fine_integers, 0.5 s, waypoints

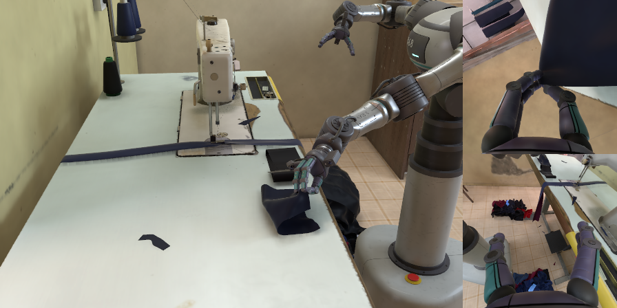R 269 -194 896, 34 83 -44, 93 -24 26, 83, tips 0 -50 96, 8 49 97, -8 49 97. L 505 502 820, 52 83 -19, -49 10 -87, 0, tips 0 4 97, 8 -2 98, -8 -2 98. Camera 668 1215 1232, -5 -90 -43, -100 6 -1
26935,-19443,89557,-17274,-15749,-13205,8320,0,-4983,9610,760,4899,9687,-760,4899,9687,50529,50225,81989,-15283,8797,-534,0,0,374,9730,760,-213,9795,-760,-153,9846

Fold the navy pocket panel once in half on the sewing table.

26922,-19426,89566,-17274,-15752,-13206,8320,0,-4982,9610,760,4898,9687,-760,4898,9687,50363,51178,81537,-15466,8689,-907,0,0,-236,9469,760,311,9550,-760,473,9577
